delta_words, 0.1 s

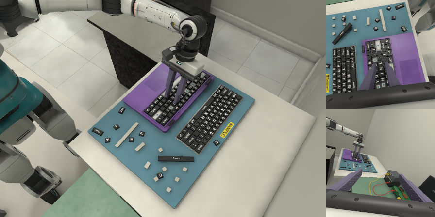R -424 442 -29, 93 19 31, 35 -29 -89, 128. L 19 659 441, -22 94 -26, -77 0 64, 31. Base. Camera 1559, -2 86 51, 100 2 0

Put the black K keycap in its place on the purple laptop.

L right 0 B500500500
